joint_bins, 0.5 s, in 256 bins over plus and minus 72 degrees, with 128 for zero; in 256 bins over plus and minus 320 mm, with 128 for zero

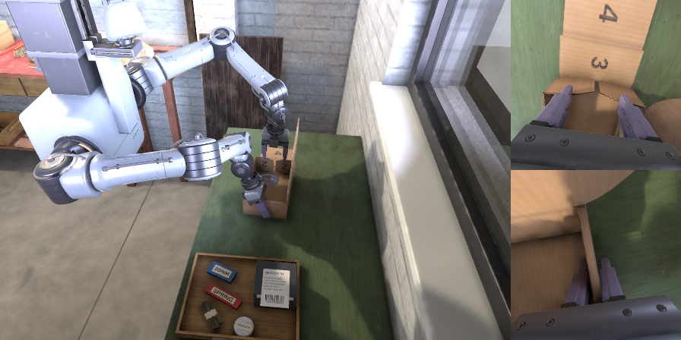R joints 100 -6 -121 86 -68 -13 6, 524 21 28, 41 -13 -90, -8 -99 11, 18. L joints 106 38 -119 93 -70 12 49, 532 261 84, 0 -1 -100, 100 -8 0, 70. Torso joints 557. Base. Camera 586 -842 1000, -9 74 -67, 99 11 0

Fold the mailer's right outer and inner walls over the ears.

127 128 127 127 129 127 128 41 128 128 128 128 128 128 128 191 128 128 128 128
